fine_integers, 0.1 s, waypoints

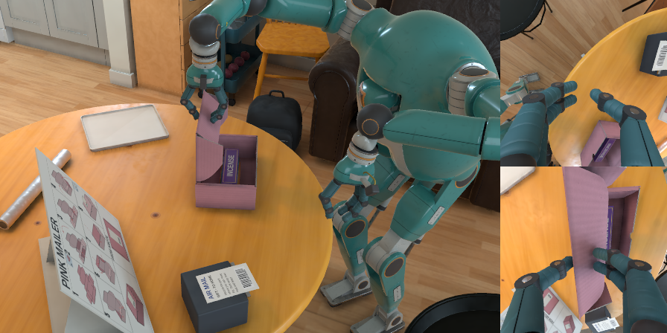R 609 -126 213, 0 -1 -100, -87 49 -1, 26, tips 0 -21 143, 12 21 145, -12 22 145. L 473 284 160, 20 -3 -98, 96 -18 21, 19, tips 0 18 145, 12 -17 147, -12 -17 147. Base. Camera 1098 989 970, -39 -69 -60, -88 46 4
60886,-12598,21319,15884,-27052,159,2565,0,-2120,14289,1152,2146,14483,-1151,2165,14480,47277,28426,16015,22923,19050,2062,1857,0,1823,14549,1151,-1740,14694,-1151,-1750,14654,0,0,0

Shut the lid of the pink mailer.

56214,-10007,19665,16231,-27686,2257,2735,0,-2320,14489,1151,2182,14563,-1151,2102,14600,47298,28444,15991,22923,19049,2071,1848,0,1796,14547,1151,-1803,14672,-1152,-1764,14643,5,-64,0
